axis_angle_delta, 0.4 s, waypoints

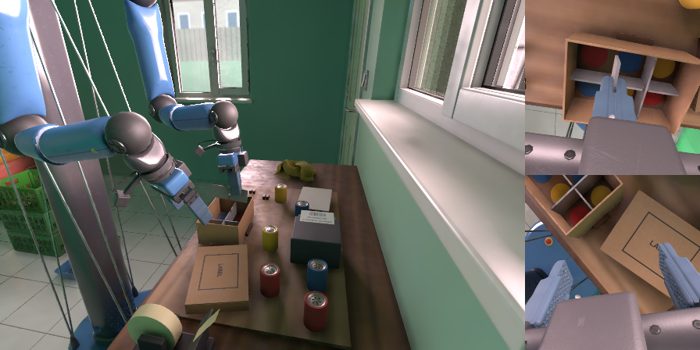R 370 -174 970, 24 40 -88, 86 -51 0, 94. L 416 28 927, 11 0 -99, 0 -100 0, 1. Base. Camera 643 -684 1282, -19 90 -38, 98 20 -1

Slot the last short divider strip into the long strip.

right position: 0.0 0.0 0.0
left position: 0.2 0.1 -1.5; rotation: 0.11 -0.95 0.28 0.6; gripper: 0.0
base: 0.0 0.0 0.0
